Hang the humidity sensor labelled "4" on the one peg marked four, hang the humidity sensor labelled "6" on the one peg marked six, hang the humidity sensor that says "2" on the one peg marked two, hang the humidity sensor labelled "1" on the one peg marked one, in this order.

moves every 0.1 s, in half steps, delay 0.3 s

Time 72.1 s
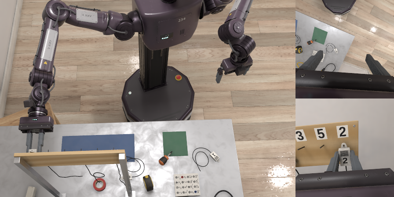C563 R398787344504503400400500496026e402774488 L584811436500600500594500534110e602741513

hold
hold
hold
hold
hold
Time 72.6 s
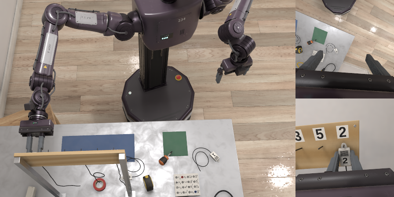C563 R398787342504500400400500496026e402775487 L584811436500600500594500534110e602741513

hold
R503498504500500500519
hold
hold
hold
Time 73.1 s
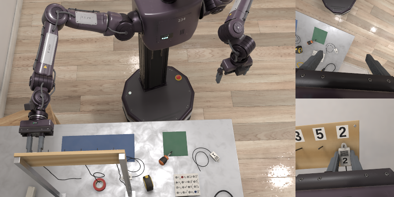C563 R398787342504500400400500496026e402775487 L584811436500600500594500534110e602741513

hold
hold
R501498508
R500498522
R500494536e506480521
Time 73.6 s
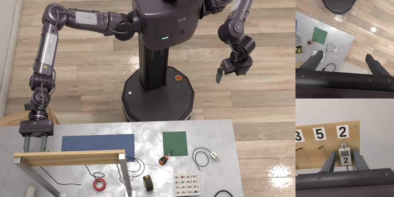C563 R398787342504500400400500496045e402775487 L584811436500600500594500534110e602741513

R500488549
R500486551500502500500
R501488542
R501494528
R500496514
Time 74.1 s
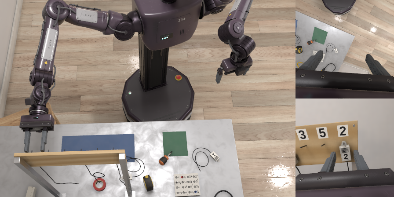C563 R398787350504500400400500496045e404770495 L584811436500600500594500534110e602741513

hold
hold
hold
hold
hold
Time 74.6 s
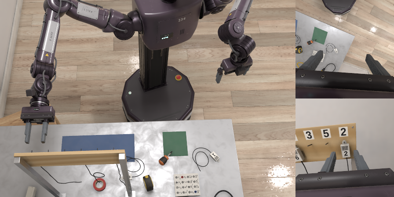C563 R398786354503500400400500497045e404768498 L584811436500600500594500534110e602741512

hold
hold
hold
hold
hold
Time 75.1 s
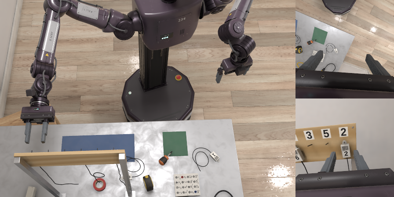C563 R398785355503500400400500497045e404768498 L584811436500600500594500534110e602741513

hold
hold
hold
hold
hold
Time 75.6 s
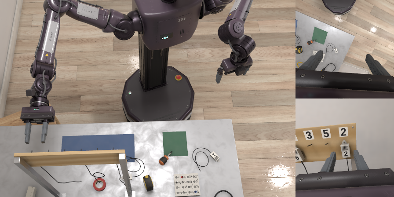C563 R398785355503500400400500497045e404768498 L584811436500600500594500534110e602741513

hold
R515508508
R532518511502498502500
R551530516504498501500
R566540520504496501500
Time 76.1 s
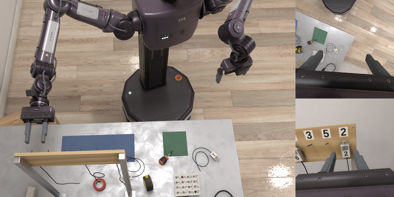C563 R399786355504500400400500496045e404768498 L584811436500600500594500534110e602741513

R581550523506496501500
R589558524509496503500
R593560523509494503500
R593560521509494503500
R593560521509494503500
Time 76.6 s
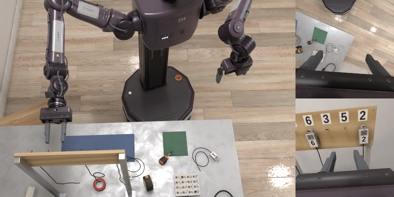C563 R418799359507506400400499493045e405767500 L584811436500600500594500534110e602741513

R593560521509492503500
R593560521509492505500e496512464
R595562521511492504497
R595562521511494504497
R593560521511494504500
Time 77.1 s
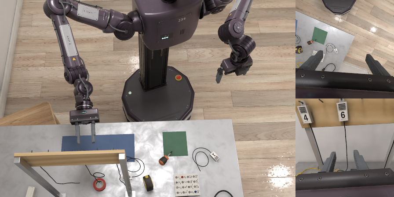C563 R443816364512515402401497487045e404769493 L584811436500600500594500534110e602741512

R593560521511492504497
R593560521511492504500
R592562519513492506500
R595562521513490506500
R591560522513490506500
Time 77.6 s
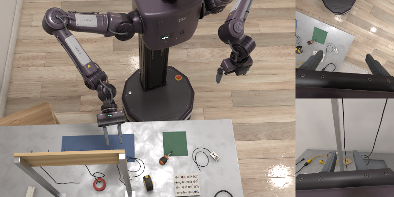C563 R468833369518525405402495480042e401781480 L584811436500600500594500534110e602741513

R588558520513492506500
R588558520515492506500
R593560523515490506500
R597562525515488506500
R597562523517488507500
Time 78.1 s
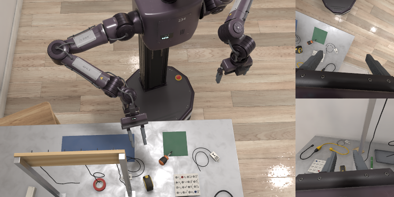C563 R493851373523539411404492472042e403822468 L584811436500600500594500534110e602741513

R595560523517488507500
R595560523517488507500
R593562525520488509500
R593562523520488509500
R593562523520488509500
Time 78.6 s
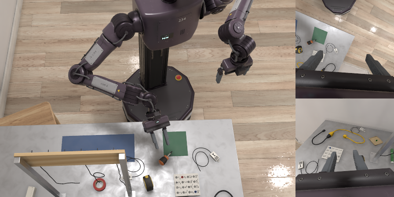C563 R519868379529554421409491460042e423849458 L584811436500600500594500534110e602741513

R593562523520488509500
R591560526522488509500
R591560526522488509500e598528492
R591560524521488507500e598518494
R589560524521488507500e594508493
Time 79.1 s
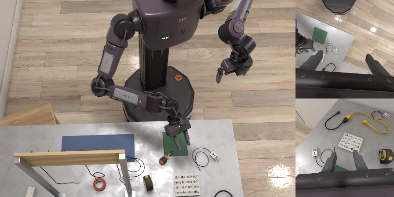C563 R545886384532571437415492448042e448860452 L584811436500600500594500534110e602741513

R589558526519490507500e594500491
R587558524519490507500e592492491
R571552515515492506500e576486494
R554548507511494502500
R530538497
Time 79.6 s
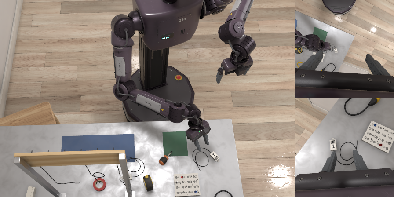C563 R570903390532584456421498439042e474862450 L584811436500600500594500534110e602741513

R513528490500500500500
R505520491500500500500
R503512493
R499506496
hold
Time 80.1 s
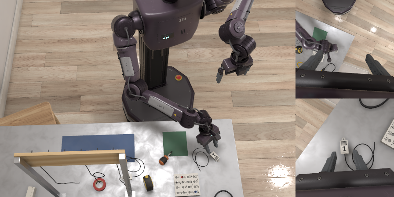C563 R579913390531587461423499436042e483859448 L584811436500600500594500534110e602741513

hold
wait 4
R496498501
hold
hold
hold
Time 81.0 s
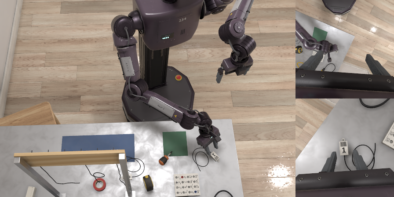C563 R579914389531587461423499436042e483859448 L584811436500600500594500534110e602741513

R506512497
R515526491
R518534487
R518536485500500498500
R512528488
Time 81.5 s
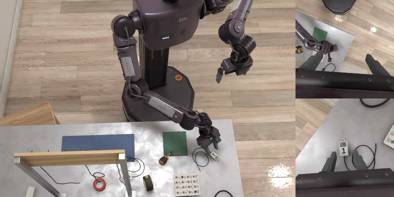C563 R580917388531587461423500436042e485858448 L584811436500600500594500534110e602741513

R505518493
R503510495
R502508498
R500504500
hold
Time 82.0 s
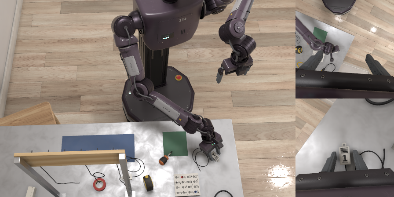C563 R583925384532586461423500436042e490856448 L584811436500600500594500534110e602741513

R498498502500500500460
R498498502500500500460
R498498502500500500460
hold
R498498500500500500466
hold
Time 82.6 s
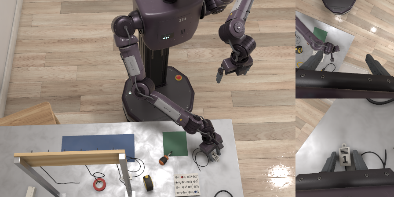C563 R584925384532586461423500436034e491856448 L584811436500600500594500534110e602741513

hold
hold
R498482502
R498462502
R498444502
R498430500498500498500
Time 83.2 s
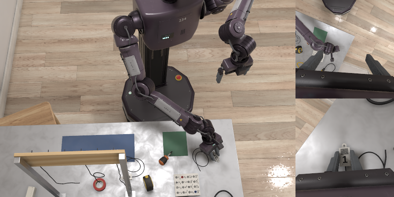C563 R584925384532587461423500436026e491855447 L585811436500600500594500534110e602741513

R498412500491500497500e487500494
R498400498487502496500e485502494
R500394498483502495500e485496492
R500390498481502493500
R499390496481502493500
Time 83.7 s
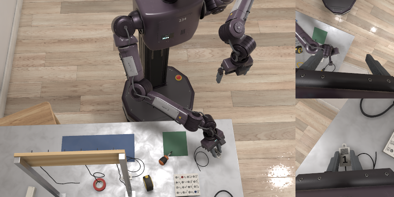C563 R584906384533584458423498436026e486856446 L585811436500600500594500534110e602741513

R497388496478502491500
R495386495476504492500
R493386495476504492500
R487386494474504490500e483480481
R483388495472504488500e474476478
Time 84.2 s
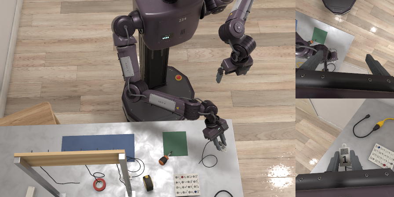C563 R583876383538572442421492439026e482852442 L585811436500600500594500534110e602741513

R476388492470506489500e463466470
R468388489469506487500
R458396489469506485500
R447402488467506485500
R435408486467508485500
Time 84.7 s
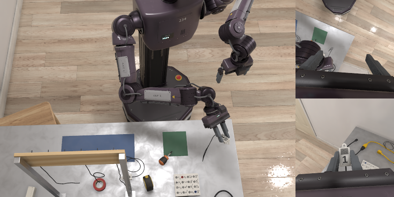C563 R579845380541550424417485446026e473845435 L584811436500600500594500534110e602741513

R427416486469510485500
R419426485469508487500
R410432484469508487500
R402442484473508486500
R400450484476510488500e421420525
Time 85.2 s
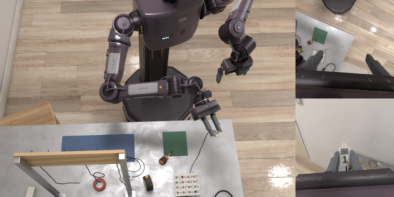C563 R562820376539519410411482457026e450824429 L584811436500600500594500534110e602741513

R398456484478510487500e435434535
R396458485478508487500e439450536
R396462485480508489500
R394466487482510489500
R394468487482510491500
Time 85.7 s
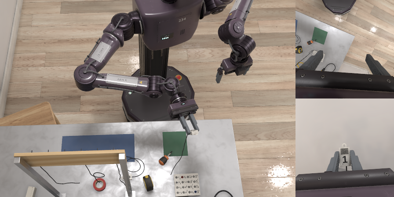C563 R535806372533493406406484469026e427803438 L584811436500600500594500534110e602741513

R394470487482510491500
R397470489484508490500
R395472489485508492500
R395472489485510492500
R395472489487510492500
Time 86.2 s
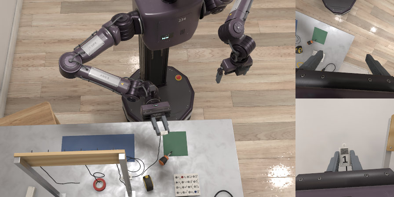C563 R506798368524475406403489479026e412804451 L584811436500600500594500534110e602741513

R395472489489510492500
R395474491489510492500
R395474493489510492500
R399474492489510494500
R417476485491510495500
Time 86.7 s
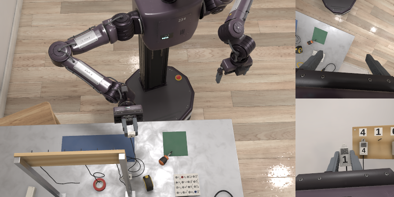C563 R476790364513462409401494489026e401808468 L584811436500600500594500534110e602741513

R436484478493508497500
R467492471496506499500
R491500469
R504500475
R504500485
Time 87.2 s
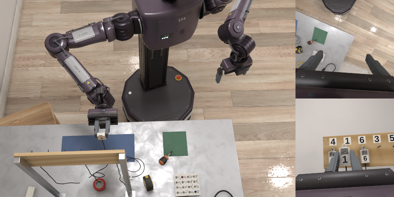C563 R453785359503454411400498497026e398808474 L584811436500600500594500534110e602741513

R503498493
R501498496
R501498496
R503500495
R504500497
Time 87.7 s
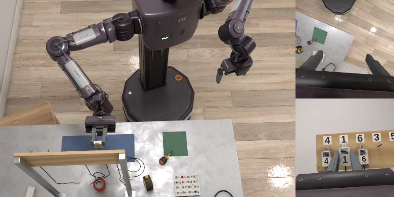C563 R453786353503454412400498498026e400808470 L584811436500600500594500534110e602741513

hold
hold
hold
hold
hold
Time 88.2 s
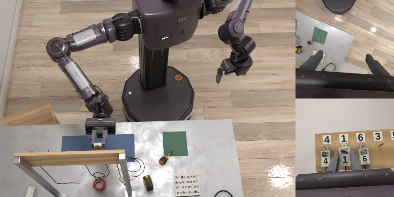C563 R453786352503454411400498498026e400808469 L584811436500600500594500534110e602741513

R503496506
hold
hold
hold
hold
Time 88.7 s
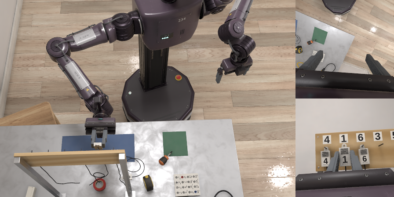C563 R453786352503454411400498498026e400808469 L584811436500600500594500534110e602741513

hold
hold
hold
R502498500500498498500
R504498497
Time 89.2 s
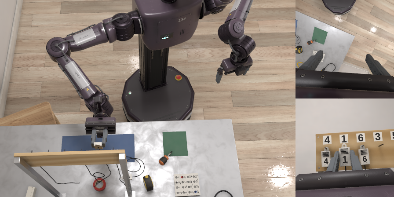C563 R453786352503454411400498498026e400808469 L584811436500600500594500534110e602741513

R503498493500500498500
R503498491
R503500491
R503500493
R503500491498500500500
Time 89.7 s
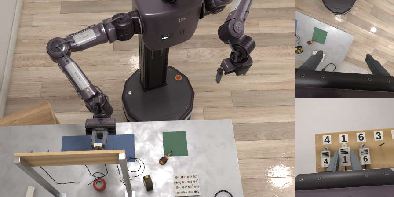C563 R453786350503453412400500497026e401807468 L584811436500600500594500534110e602741513

R502500489494500501500
R502500488492500499500
R502500488494500499500
R503500493
R500498502498500500500
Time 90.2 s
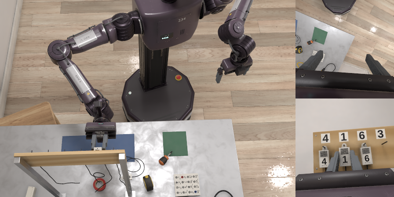C563 R454787347503451413400499497026e403807463 L584811436500600500594500534110e602741513

hold
hold
hold
hold
hold
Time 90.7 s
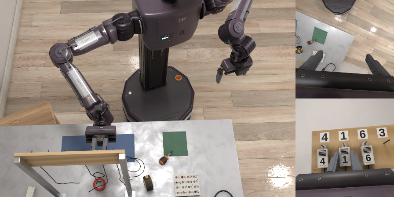C563 R454787345503449414400500497026e404807462 L584811436500600500594500534110e602741513

hold
R503498504500500500519
hold
hold
hold
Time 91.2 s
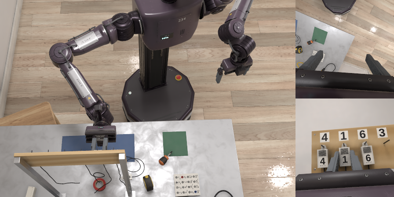C563 R454787345503449414400500497026e404807462 L584811436500600500594500534110e602741513

hold
hold
R501496506
R499496520
R500496538
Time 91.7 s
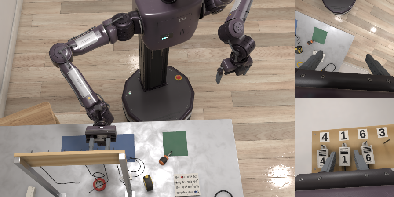C563 R454787345503449414400500497045e404807462 L584811436500600500594500534110e602741513

R499492559
R497486571500500500500
R498484573
R498484565
R500488549500498500500
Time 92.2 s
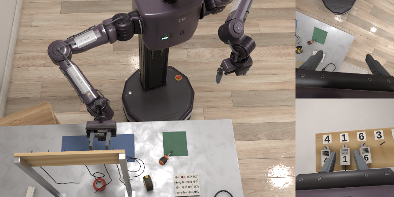C563 R454786354503449414400500497045e400808470 L584811436500600500594500534110e602741513

R501492532
R503496518
R501496506500500500500
R503498504
hold
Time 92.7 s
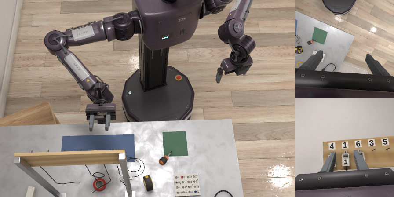C563 R453784368503450414400500497045e397808479 L584811436500600500594500534110e602741512

R503498504
hold
hold
hold
hold
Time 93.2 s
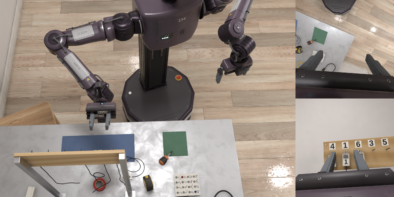C563 R453784368503450413400500497045e397808479 L584811436500600500594500534110e602741513

hold
hold
hold
hold
hold
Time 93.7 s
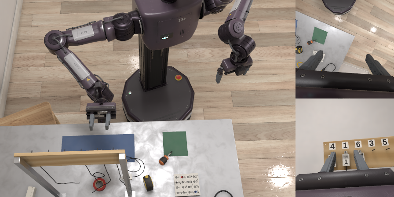C563 R453784368503450414400500497045e397808479 L584811436500600500594500534110e602741513

done
